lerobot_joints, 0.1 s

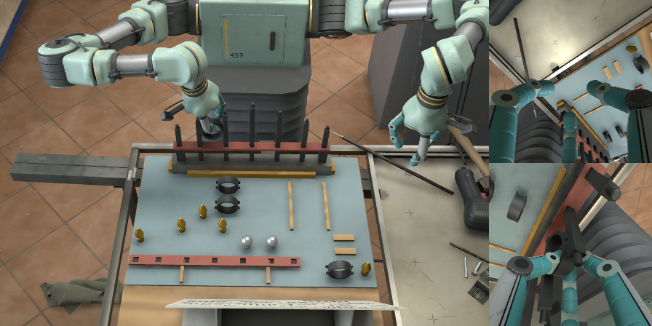R joints 104 37 -83 125 -92 103 54, 325 -95 195, -22 18 -96, -97 -8 21, 1, tips 0 -13 146, 5 1 147, -7 3 147. L joints 136 53 -123 93 -102 117 -8, 468 360 274, 0 -1 -100, 100 -4 0, 46, tips 0 31 147, 27 -16 147, -26 -16 146. Torso joints 385. Base. Camera 1276 20 1186, -64 -2 -77, -4 100 0
{"right_j1.pos": 103.6, "right_j2.pos": 37.2, "right_j3.pos": -83.3, "right_j4.pos": 124.9, "right_j5.pos": -92.0, "right_j6.pos": 103.1, "right_j7.pos": 53.7, "right_grip.pos": 1, "right_thumb_x.pos": 0.0, "right_thumb_y.pos": -12.6, "right_thumb_z.pos": 145.7, "right_index_x.pos": 5.0, "right_index_y.pos": 1.4, "right_index_z.pos": 146.5, "right_middle_x.pos": -7.4, "right_middle_y.pos": 2.8, "right_middle_z.pos": 146.6, "left_j1.pos": 136.5, "left_j2.pos": 52.6, "left_j3.pos": -122.5, "left_j4.pos": 93.1, "left_j5.pos": -102.2, "left_j6.pos": 116.6, "left_j7.pos": -7.6, "left_grip.pos": 32, "left_thumb_x.pos": 0.0, "left_thumb_y.pos": 31.3, "left_thumb_z.pos": 146.5, "left_index_x.pos": 26.7, "left_index_y.pos": -15.6, "left_index_z.pos": 146.8, "left_middle_x.pos": -26.2, "left_middle_y.pos": -15.8, "left_middle_z.pos": 146.1, "t1.pos": 385.3, "forward.pos": 0.0, "left.pos": 0.0, "turn_left.pos": 0.0}

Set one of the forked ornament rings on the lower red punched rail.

{"right_j1.pos": 101.5, "right_j2.pos": 39.1, "right_j3.pos": -83.1, "right_j4.pos": 129.9, "right_j5.pos": -96.1, "right_j6.pos": 98.8, "right_j7.pos": 57.5, "right_grip.pos": 0, "right_thumb_x.pos": 0.0, "right_thumb_y.pos": -11.5, "right_thumb_z.pos": 145.4, "right_index_x.pos": 0.7, "right_index_y.pos": 0.4, "right_index_z.pos": 144.1, "right_middle_x.pos": -2.7, "right_middle_y.pos": 1.1, "right_middle_z.pos": 144.4, "left_j1.pos": 136.4, "left_j2.pos": 52.6, "left_j3.pos": -122.5, "left_j4.pos": 93.0, "left_j5.pos": -102.2, "left_j6.pos": 116.5, "left_j7.pos": -7.7, "left_grip.pos": 32, "left_thumb_x.pos": 0.0, "left_thumb_y.pos": 31.2, "left_thumb_z.pos": 146.5, "left_index_x.pos": 26.3, "left_index_y.pos": -15.6, "left_index_z.pos": 146.0, "left_middle_x.pos": -26.5, "left_middle_y.pos": -15.9, "left_middle_z.pos": 146.2, "t1.pos": 385.3, "forward.pos": 0.0, "left.pos": -0.1, "turn_left.pos": 0.0}
